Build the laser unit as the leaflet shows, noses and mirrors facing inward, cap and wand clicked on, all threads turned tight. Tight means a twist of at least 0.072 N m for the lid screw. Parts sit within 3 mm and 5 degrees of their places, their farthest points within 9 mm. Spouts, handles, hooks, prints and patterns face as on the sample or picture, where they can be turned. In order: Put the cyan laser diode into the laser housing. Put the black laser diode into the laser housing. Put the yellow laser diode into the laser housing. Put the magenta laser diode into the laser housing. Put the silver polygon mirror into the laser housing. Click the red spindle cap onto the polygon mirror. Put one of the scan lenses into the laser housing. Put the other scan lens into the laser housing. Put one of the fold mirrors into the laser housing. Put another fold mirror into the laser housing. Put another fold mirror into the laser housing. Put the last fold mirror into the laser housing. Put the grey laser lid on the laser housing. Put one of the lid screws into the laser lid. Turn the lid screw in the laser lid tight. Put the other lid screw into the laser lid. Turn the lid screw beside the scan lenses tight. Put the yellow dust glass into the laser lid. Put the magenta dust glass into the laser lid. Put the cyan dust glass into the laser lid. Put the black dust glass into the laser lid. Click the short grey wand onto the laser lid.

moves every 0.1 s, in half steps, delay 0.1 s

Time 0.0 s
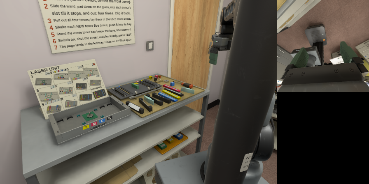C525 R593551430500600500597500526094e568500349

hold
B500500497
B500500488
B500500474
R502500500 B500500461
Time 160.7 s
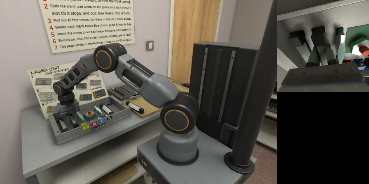C525 R403623423500600500581501559021e470533391

R500510500
hold
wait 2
R500500500500500500510
R500500498500500500504
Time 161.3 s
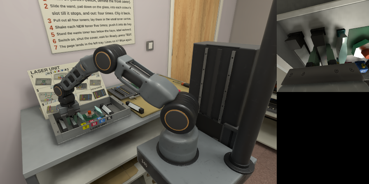C525 R403625423499600500581501559021e470534391

hold
hold
hold
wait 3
R500486500
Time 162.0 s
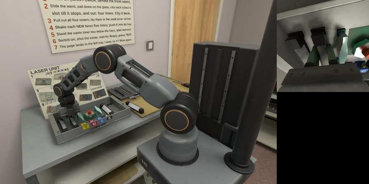C525 R403625422499600500581501559025e470534391

R502468502
R504442502
R510428506500500500509
R526432516
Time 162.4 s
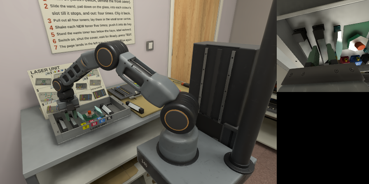C525 R404613423499600500581501559025e473528390

R548452529500498500500
R569474543500496500500
R583492551
R591500555500496498500
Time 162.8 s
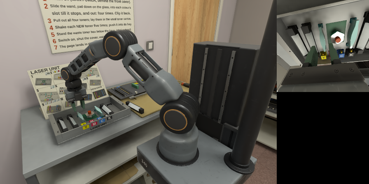C525 R418607432499600500580501560034e483520392

R589500553
R589500553500498500500
R591500555500496500500
R591498555
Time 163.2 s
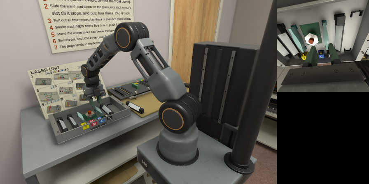C525 R437607444499600500578501563034e493515395

R591500555502496498500
R591500555
R589500555500496500500
R589500555
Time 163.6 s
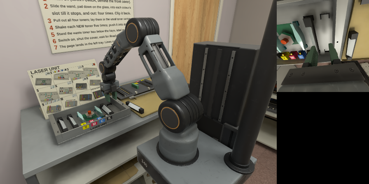C525 R457607456499600500576501565034e502512399

R589502553500498498500
R577514545500496498500
R563526537
R540538525
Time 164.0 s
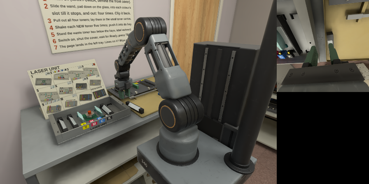C525 R474610466499600500575501567034e508513404

R520540512
R506530504
R500514502
hold
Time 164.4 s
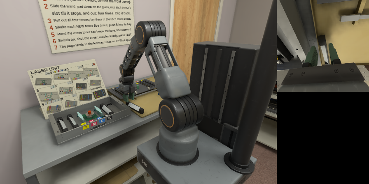C525 R477616468500600500575500567034e507516407

hold
R500500498
hold
R500502500
R500508500
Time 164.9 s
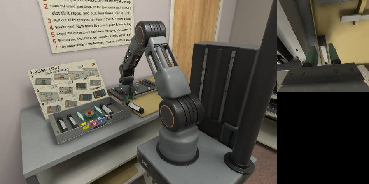C525 R477616468500600500575500567034e507516407

R500518500
R500528500
R500532500
R500522500
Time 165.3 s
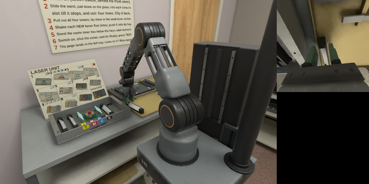C525 R477621468500600500575500566034e506518410

hold
hold
R500500500500500500492
hold
hold
